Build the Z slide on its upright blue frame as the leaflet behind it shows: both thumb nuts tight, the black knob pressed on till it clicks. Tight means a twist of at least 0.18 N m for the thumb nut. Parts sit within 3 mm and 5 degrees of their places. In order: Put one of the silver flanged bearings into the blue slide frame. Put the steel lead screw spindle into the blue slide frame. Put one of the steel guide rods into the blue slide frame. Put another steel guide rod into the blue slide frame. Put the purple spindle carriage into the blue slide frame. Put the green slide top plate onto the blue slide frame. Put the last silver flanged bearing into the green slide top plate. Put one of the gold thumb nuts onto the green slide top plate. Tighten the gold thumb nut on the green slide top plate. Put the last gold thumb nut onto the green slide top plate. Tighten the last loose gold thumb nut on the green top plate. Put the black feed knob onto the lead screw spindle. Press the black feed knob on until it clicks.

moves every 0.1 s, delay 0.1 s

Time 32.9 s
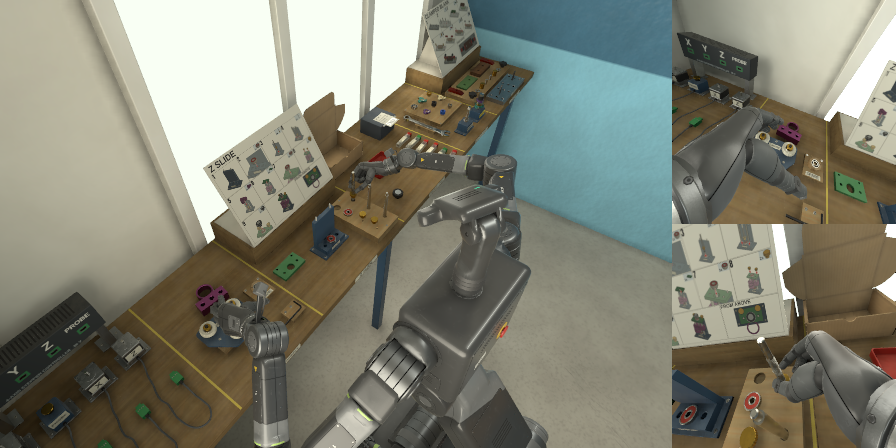C549 R510766527441565452436499577006t515532624i515562626m506543574r490540566l478539559e622723494 L434736389503564577600500496096t515512623i521394624m504394625r487393622l472396602e467751287

Ri501495500
Rt500505500i501494500
Rt500504498i500495498
Rt501509497i501490497m500500497r500500498l501500498
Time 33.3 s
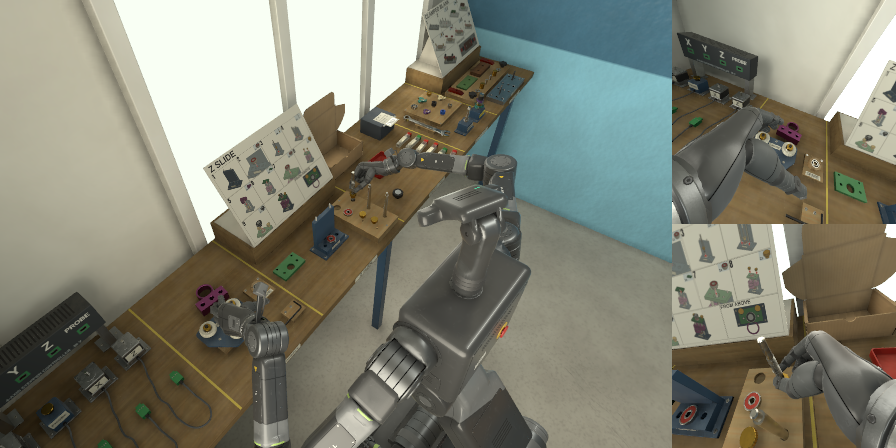C549 R510766527441565452436499577001t515535625i516558627m506543574r490540566l478539559e622723494 L434736389503564577600500496096t515512623i521394624m504394625r487393622l472396602e467751287

Rt501513495i502486494r500500497
Ri502487495m500500497r500500497l501501497
R499498499t502514495i503486495m500500497r500500497
R500494499i502487495m500500497r500500497l501500498
R500492500m500500497r500500497l500500498
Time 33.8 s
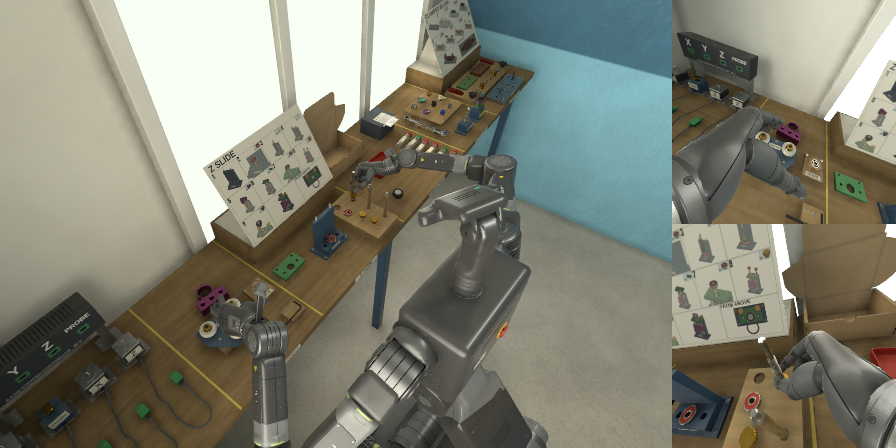C549 R510766527441565452436499577000t515536624i516557626m506544570r490540562l479540556e622723494 L434736389503564577600500496096t515512623i521394624m504394625r487393622l472396602e467751287

hold
R500497500t502513496m500500497r500500497l500500498
R500498499
Rm500500497r500501497l500501498
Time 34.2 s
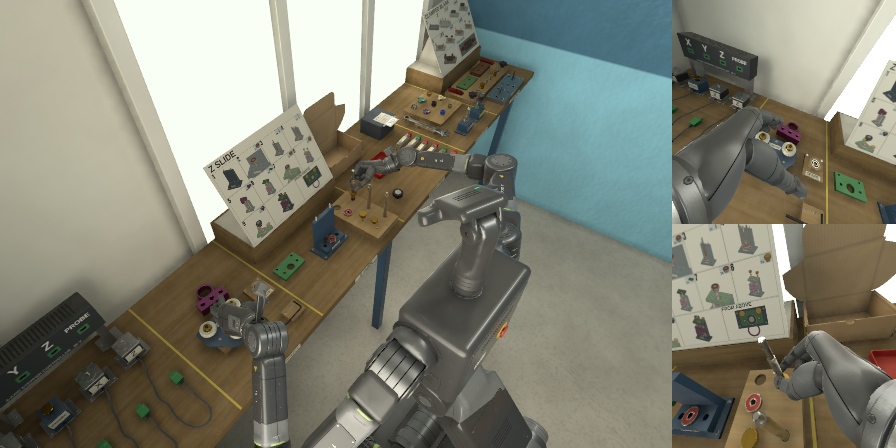C549 R510765527441565452436499577000t515536624i516557626m506544568r490540560l479540554e622723495 L434736389503564577600500496096t515512623i521394624m504394625r487393622l472396602e467751287

hold
Rt502514495m500500497l500501498
hold
R500498499m500501498r499501499l500501499
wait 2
